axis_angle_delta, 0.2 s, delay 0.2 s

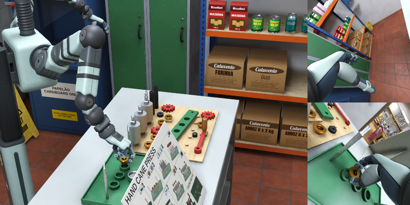R 196 -595 66, 0 -1 -100, 69 -72 1, 29, tips 13 17 104, 20 59 106, 5 58 105, -8 36 47. L 489 274 247, 0 0 -100, -100 0 0, 81, tips 13 10 103, 18 -89 104, 3 -89 105, -11 -90 102. Base. Camera -357 -1832 1013, 43 77 -47, 87 -50 -3

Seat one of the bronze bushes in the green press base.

right position: 0.1 0.1 -0.2; rotation: -0.99 0.17 -0.03 0.2; gripper: 1.4; thumb: 0.2 1.8 -0.4; index: -0.1 -1.0 -0.2; middle: 0.0 -0.8 -0.2; ring: 0.0 0.0 0.0
left position: 0.0 0.1 0.0; rotation: -0.81 -0.56 0.16 0.1
base: 0.0 0.0 0.0
